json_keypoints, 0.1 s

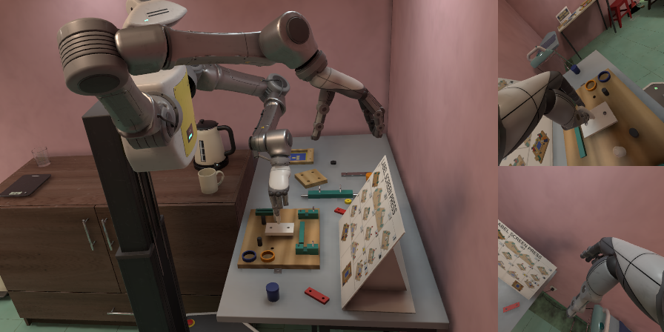R 536 -411 555, 0 0 -100, 100 0 0, 104, tips 9 -10 133, 25 112 135, 7 113 135, -11 113 131. L 374 -18 118, 0 1 -100, 10 100 1, 3, tips 16 -37 134, 17 -64 135, 7 -49 68, -11 -46 60. Base. Camera 399 -1259 922, -7 89 -45, 99 3 -11
{"right": {"points": [535.9, -411.0, 674.9, 473.7, -411.0, 555.0, 597.4, -411.0, 554.7], "thumb": [8.8, -10.0, 133.1], "index": [24.9, 112.2, 134.9], "middle": [6.5, 112.7, 135.3], "ring": [-11.4, 113.1, 131.3]}, "left": {"points": [373.5, -19.2, 237.8, 374.8, -6.7, 117.9, 372.6, -29.3, 117.7], "thumb": [16.4, -37.5, 133.9], "index": [16.9, -64.1, 135.0], "middle": [7.5, -48.6, 67.5], "ring": [-10.8, -46.4, 59.9]}, "base": [0.0, 0.0, 0.000]}

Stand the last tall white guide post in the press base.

{"right": {"points": [535.8, -411.6, 674.7, 473.7, -411.3, 554.9, 597.4, -411.3, 554.6]}, "left": {"points": [355.8, -70.4, 234.1, 359.3, -60.6, 114.1, 353.6, -79.9, 114.0], "thumb": [17.2, -50.4, 129.5], "index": [18.9, -52.1, 130.9], "middle": [7.4, -48.1, 67.9], "ring": [-10.8, -46.3, 60.2]}}
